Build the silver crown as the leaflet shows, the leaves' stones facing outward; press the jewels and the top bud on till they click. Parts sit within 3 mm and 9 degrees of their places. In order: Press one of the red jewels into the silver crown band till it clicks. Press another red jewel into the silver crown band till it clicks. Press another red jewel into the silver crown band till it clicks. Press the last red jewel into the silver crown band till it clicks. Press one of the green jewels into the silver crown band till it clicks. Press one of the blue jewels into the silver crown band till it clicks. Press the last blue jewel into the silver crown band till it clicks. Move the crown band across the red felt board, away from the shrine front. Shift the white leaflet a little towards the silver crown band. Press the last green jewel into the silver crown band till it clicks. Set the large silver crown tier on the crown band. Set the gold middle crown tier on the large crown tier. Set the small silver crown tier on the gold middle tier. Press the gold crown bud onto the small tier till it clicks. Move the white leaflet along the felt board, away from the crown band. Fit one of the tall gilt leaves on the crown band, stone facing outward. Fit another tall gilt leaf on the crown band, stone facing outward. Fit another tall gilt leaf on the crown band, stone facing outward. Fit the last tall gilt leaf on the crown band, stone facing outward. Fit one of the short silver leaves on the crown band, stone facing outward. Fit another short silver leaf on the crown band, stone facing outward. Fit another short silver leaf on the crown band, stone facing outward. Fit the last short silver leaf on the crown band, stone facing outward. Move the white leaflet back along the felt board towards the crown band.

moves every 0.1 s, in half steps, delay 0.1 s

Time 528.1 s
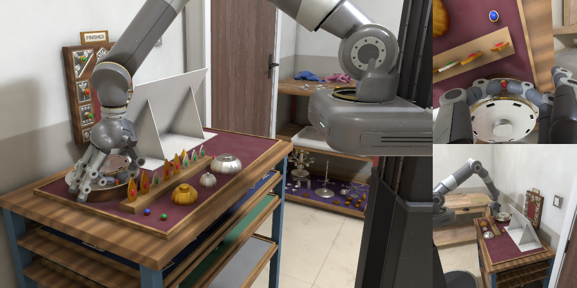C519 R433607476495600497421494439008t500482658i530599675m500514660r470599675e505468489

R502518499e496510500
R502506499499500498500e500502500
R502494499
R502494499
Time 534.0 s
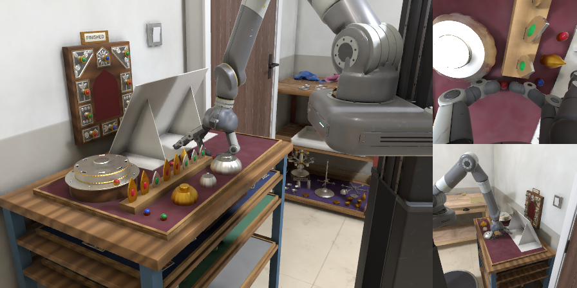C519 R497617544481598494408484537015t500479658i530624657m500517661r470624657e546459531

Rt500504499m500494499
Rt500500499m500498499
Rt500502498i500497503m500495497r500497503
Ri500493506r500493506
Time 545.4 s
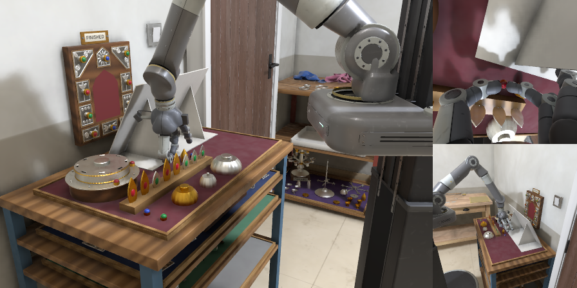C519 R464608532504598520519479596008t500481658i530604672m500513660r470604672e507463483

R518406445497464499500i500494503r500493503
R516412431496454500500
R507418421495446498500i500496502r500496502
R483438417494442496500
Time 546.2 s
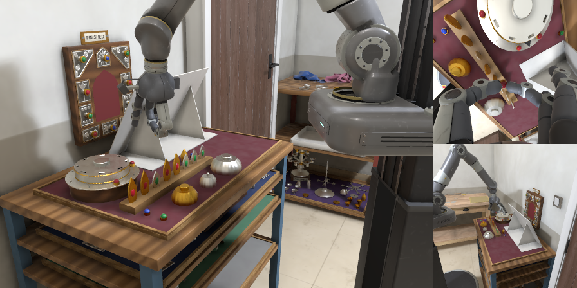C519 R454581501494599512449486585008t500481658i530595676m500513660r470595676e528442477

R392524465495496498500
R389528482496520500500
R387530496496542500500
R391530508496556502500
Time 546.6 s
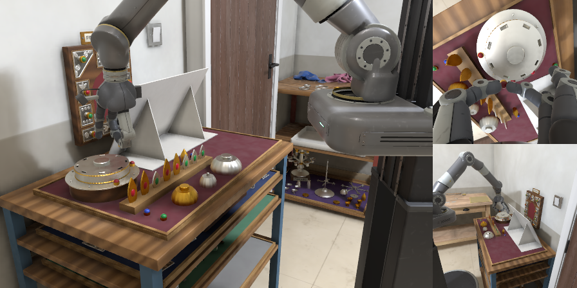C519 R430586494496600509451491587008t500481658i530595676m500513660r470595676e512455476

R399528511496556502500
R407526513498554501500
R417526513499548503500
R427528510499542503500
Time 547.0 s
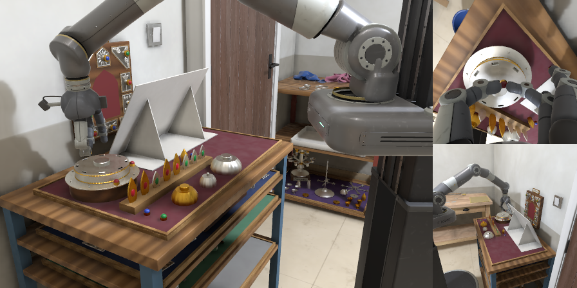C519 R408592496501600507491493599008t500481658i530595676m500513660r470595676e496477475

R444528507499532503500
R462532505499520503500
R482522504500510504500
R495508503
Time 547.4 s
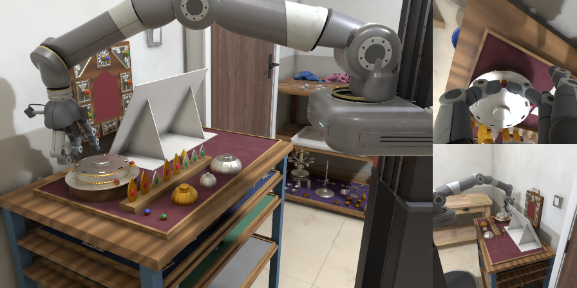C519 R398598497502600506511494599008t500481658i530595676m500513660r470595676e488497475

R500498500501500502500
hold
hold
R499508503
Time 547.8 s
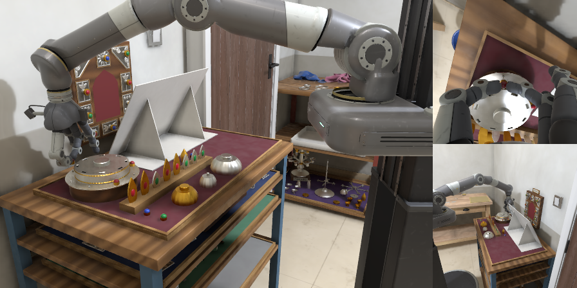C519 R397600497501600506513494599008t500481658i530595676m500513660r470595676e488497475

R499518503
R498522501
R500520500
R503516501
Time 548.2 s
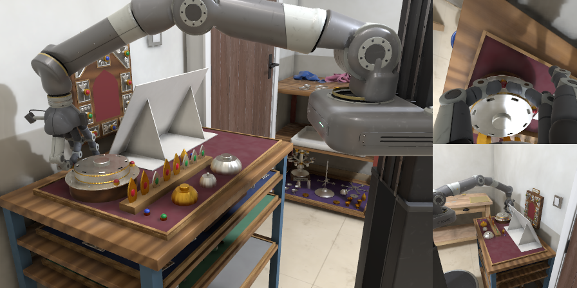C519 R397603497501600506513494599008t500481658i530595676m500513660r470595676e488500476

R501512502
R500508500
R500506500
R500504500
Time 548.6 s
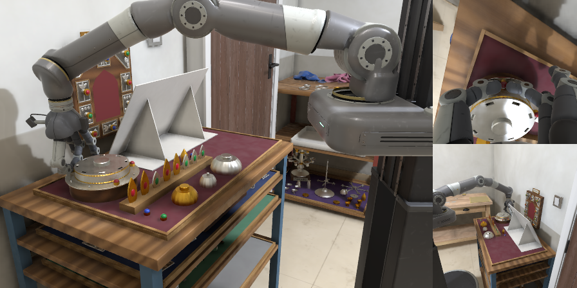C519 R397606497501600506513494599008t500481658i530595676m500513660r470595676e487501476

hold
hold
R500510500
R500516500
R500520500
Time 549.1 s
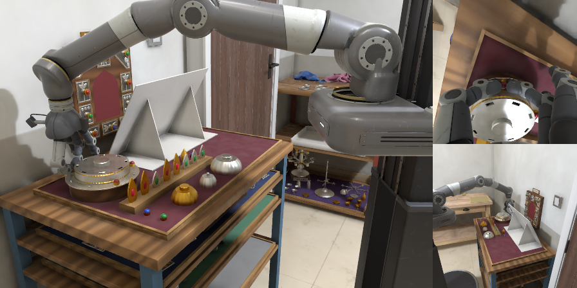C519 R397606497500600506513494599008t500482658i530595676m500513660r470595676e487502476

R501524502
hold
R501518502t500505499i500502499m500491497r500502499
R501506502
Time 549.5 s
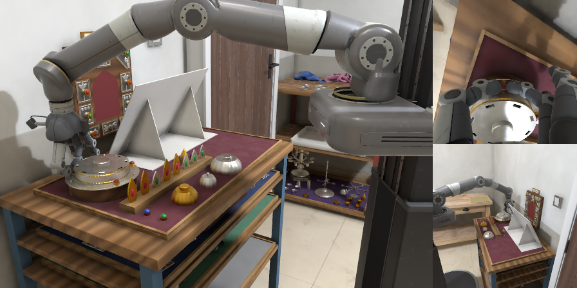C519 R397607497500600506513494599008t500482657i530595676m500513659r470595676e487502476

R501496502i500503498r500503498
R501494502
Rt500507497i500501500m500490495r500501500
Rt500507496i500499501r500499501
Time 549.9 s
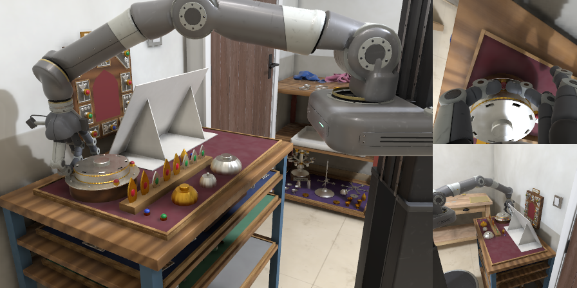C519 R397606497501600506513494599007t500481658i530597675m500512660r470597675e487502476

hold
Rt500506497m500492496
R500496500t500502499i500500499m500497499r500500499
Rt500499500i500501499m500501500r500501499
Rt500497500m500502500
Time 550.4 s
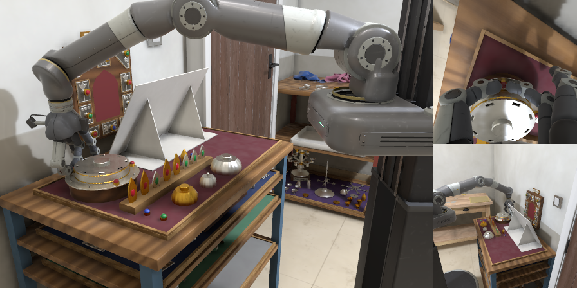C519 R397606497501600506513494599007t500481658i530596675m500512661r470596675e487502476

Rt500496500m500504499
Rt500495500m500505500
R500500500t500494500i500512493m500510500r500512493
Rt500496500i500520488m500508500r500520488
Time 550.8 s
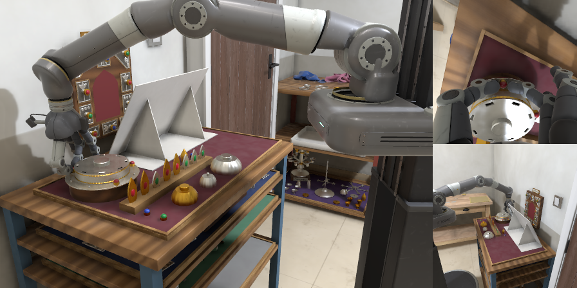C519 R397606498501600506513494599016t500477658i530598675m500516660r470598675e487501476

Ri500520488r500520488
R500480500i500515489r500515489
R502450499i500508493r500508493
R520428486500510500500i500504496r500504496
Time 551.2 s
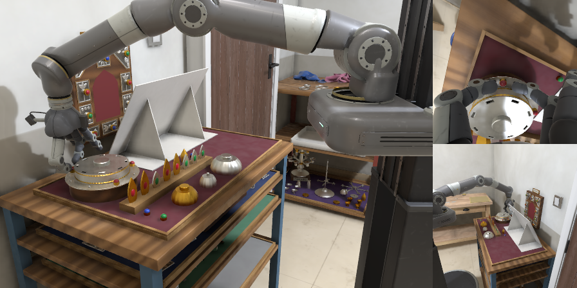C519 R397602498501600506513494599026t500474658i530620661m500523660r470620661e487500476

R545422470502522499500i500503497r500503497
R568444452504532498500i500503497r500506495e539396461
R583480443503540496500
R592504436503544496500i500503497r500505496
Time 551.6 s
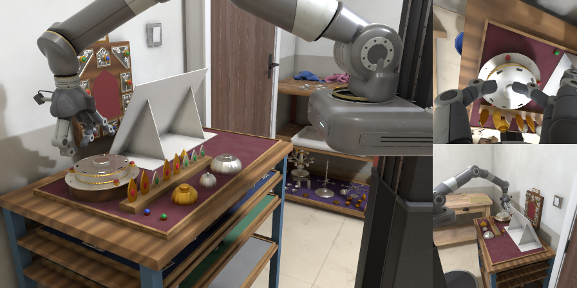C519 R406589491501600507528493596026t500474658i530618663m500523660r470619662e494481470

R596510432503548496500i500504497r500503497
R603510429505550496500
R604510430505550496500
R602510429502550495500i500505496
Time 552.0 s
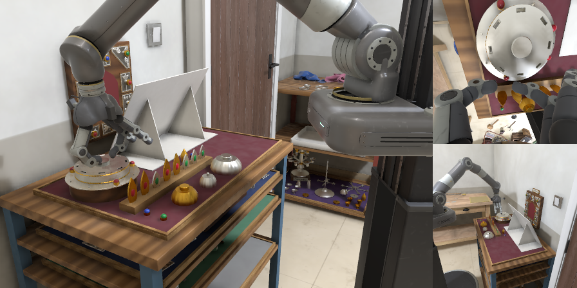C519 R430591475506599508564490576026t500474658i530619662m500523660r470624657e504465457

R602510429502550495500i500505496
R602512431504550494500
R602518431502550495500
R590532437502544495500i500502498
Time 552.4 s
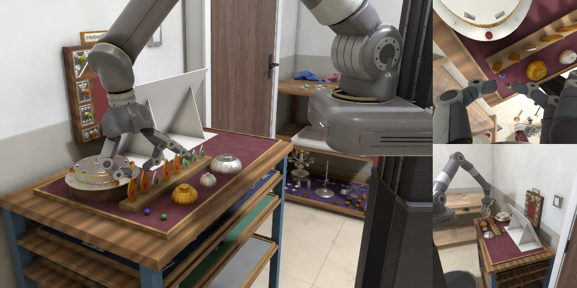C519 R453593459512599506588487545026t500474658i530623659m500523660r470625657e514456445

R569554454502532495500
R543568470500520496500e482526484
R518562487i500503497
R504544500
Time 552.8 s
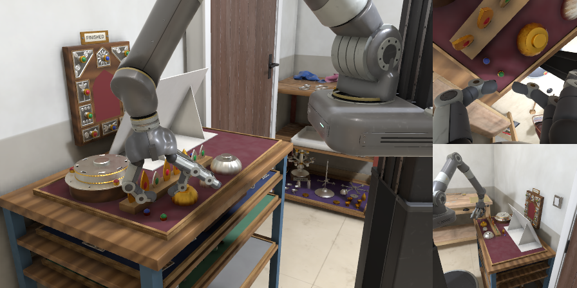C519 R467606450515599504596484525026t500474658i530623659m500523660r470625657e516457438

R500520500498500501500
hold
R500498500500500500500
hold
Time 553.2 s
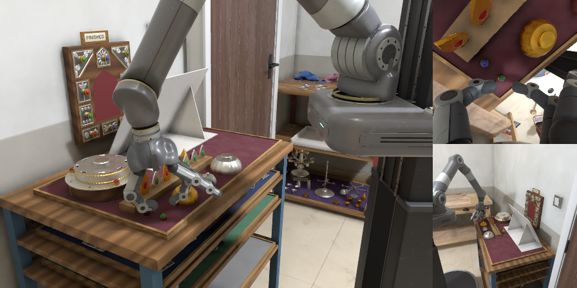C519 R467610450515599504596484525026t500474658i530622659m500523660r470625657e513461438

hold
R498510501
R498520501
R498524501
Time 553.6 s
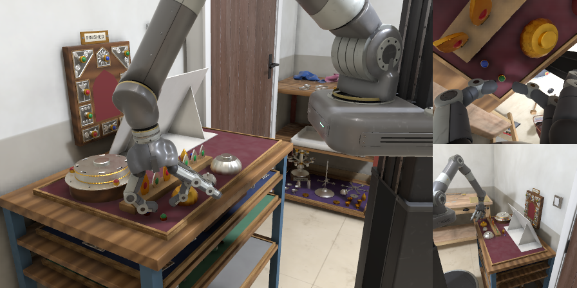C519 R467610450515599504596484525026t500474658i530622659m500523660r470625657e512461437

R498522501
R500516500
R502514499
R499510498
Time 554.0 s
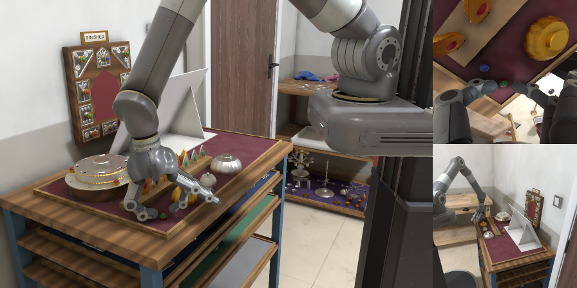C519 R467616450515599504596484525026t500474658i530622659m500523660r470625657e510465437

R499506498
R500502500
hold
hold
Rt500506500i500502498m500495500
